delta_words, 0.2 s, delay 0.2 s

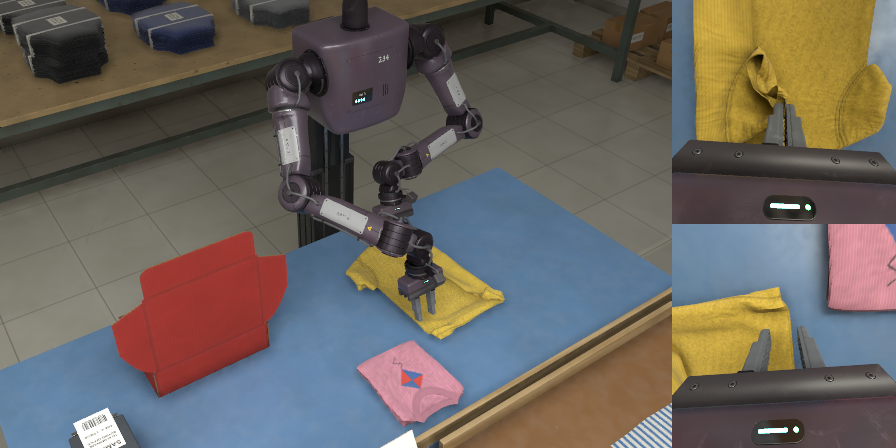R 216 1294 1358, 16 98 -15, -83 5 -56, 32. L 164 1297 1647, 14 92 -37, -83 -10 -56, 2. Base. Camera 1350, -1 60 80, 100 1 0

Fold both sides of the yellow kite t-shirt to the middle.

R right 0 L left 17 down 15 near 7 tipaway 5 tipright 11 close 1
